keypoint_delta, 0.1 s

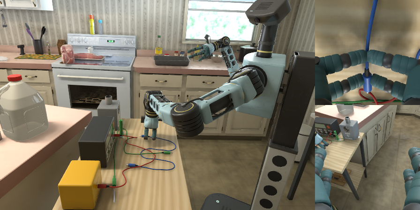R 245 225 1369, -88 36 -32, -33 4 94, 112, tips 19 -66 131, 19 66 131, -19 66 131, -19 -66 131. L -19 560 889, -7 100 2, 0 2 -100, 0, tips 19 5 109, 19 -7 108, -19 -11 107, -19 11 107. Base. Camera 567, 1 39 92, 100 -4 0

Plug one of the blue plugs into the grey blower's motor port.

R500500500 L511487495474498507474496516t500490492i500515488m500512491r500487490 B500500500
